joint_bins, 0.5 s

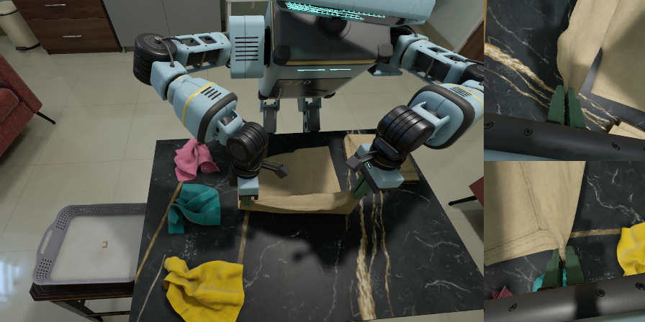R joints -26 133 59 104 -81 70 -38, 556 -265 844, 16 1 -99, 99 0 16, 7. L joints 138 13 -91 79 -82 87 -20, 584 11 910, 12 -10 -99, -99 -7 -12, 4. Torso joints 275. Base. Camera 874 -302 1471, -58 4 -81, 5 100 1

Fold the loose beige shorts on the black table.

142 111 123 164 109 123 153 16 141 136 128 171 131 131 155 1 128 128 128 128
